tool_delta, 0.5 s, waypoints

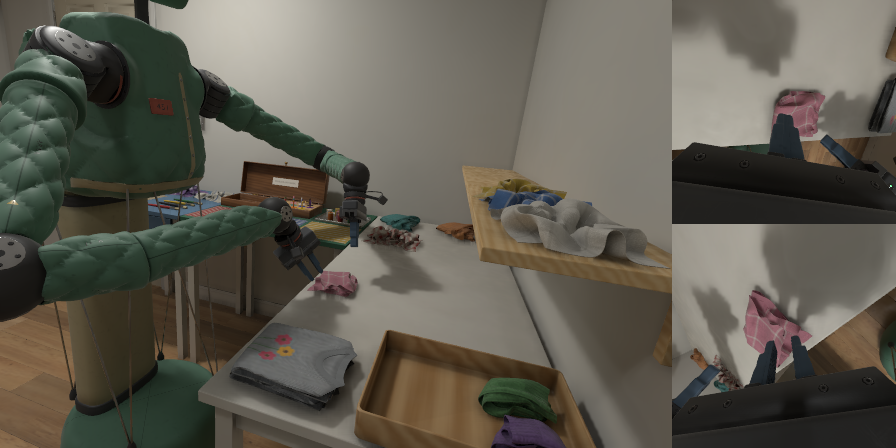R -29 377 907, 50 81 31, -70 59 -40, 22. L 81 322 1024, 5 92 -38, -35 -34 -87, 0. Base. Camera 1213, 2 25 97, 100 -8 0

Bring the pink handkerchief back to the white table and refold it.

R490485515467519532500 L500500500 B500500500
